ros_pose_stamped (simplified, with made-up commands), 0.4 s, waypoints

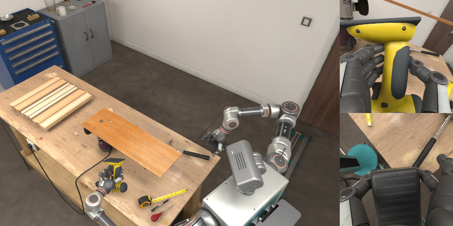R 434 -234 207, 15 38 -91, 94 -35 1, 61, tips 0 -43 144, 23 78 145, 0 36 146, -23 89 140. L 672 284 182, 45 -89 -11, -86 -46 21, 36, tips 0 25 144, 23 -28 146, 0 -29 147, -23 -22 147. Base. Camera -194 641 1501, 55 -47 -69, -64 -77 2
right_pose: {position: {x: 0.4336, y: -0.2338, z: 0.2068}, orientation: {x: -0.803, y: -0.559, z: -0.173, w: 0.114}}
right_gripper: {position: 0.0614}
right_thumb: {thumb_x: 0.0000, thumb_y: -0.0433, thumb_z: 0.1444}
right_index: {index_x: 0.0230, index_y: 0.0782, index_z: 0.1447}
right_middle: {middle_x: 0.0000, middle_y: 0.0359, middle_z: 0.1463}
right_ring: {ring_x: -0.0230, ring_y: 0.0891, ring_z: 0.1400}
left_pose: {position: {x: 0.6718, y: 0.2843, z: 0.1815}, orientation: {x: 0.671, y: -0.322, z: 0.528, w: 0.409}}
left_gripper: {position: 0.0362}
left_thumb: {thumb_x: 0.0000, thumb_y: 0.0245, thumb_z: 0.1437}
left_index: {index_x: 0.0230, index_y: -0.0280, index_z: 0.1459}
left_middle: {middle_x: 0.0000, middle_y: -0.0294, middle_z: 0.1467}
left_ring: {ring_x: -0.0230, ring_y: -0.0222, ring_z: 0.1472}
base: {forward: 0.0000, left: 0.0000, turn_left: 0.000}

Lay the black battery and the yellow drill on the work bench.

right_pose: {position: {x: 0.4407, y: -0.2265, z: 0.1384}, orientation: {x: -0.777, y: -0.598, z: -0.168, w: 0.101}}
right_gripper: {position: 0.0463}
right_thumb: {thumb_x: 0.0000, thumb_y: -0.0126, thumb_z: 0.1381}
right_index: {index_x: 0.0230, index_y: 0.0778, index_z: 0.1448}
right_middle: {middle_x: 0.0000, middle_y: -0.0106, middle_z: 0.1273}
right_ring: {ring_x: -0.0230, ring_y: 0.0894, ring_z: 0.1403}
left_pose: {position: {x: 0.6942, y: 0.2410, z: 0.1342}, orientation: {x: 0.698, y: -0.390, z: 0.485, w: 0.355}}
left_gripper: {position: 0.0217}
left_thumb: {thumb_x: 0.0000, thumb_y: -0.0013, thumb_z: 0.1330}
left_index: {index_x: 0.0230, index_y: -0.0075, index_z: 0.1414}
left_middle: {middle_x: 0.0000, middle_y: -0.0108, middle_z: 0.1415}
left_ring: {ring_x: -0.0230, ring_y: -0.0052, ring_z: 0.1408}
base: {forward: 0.0000, left: 0.0001, turn_left: 0.000}
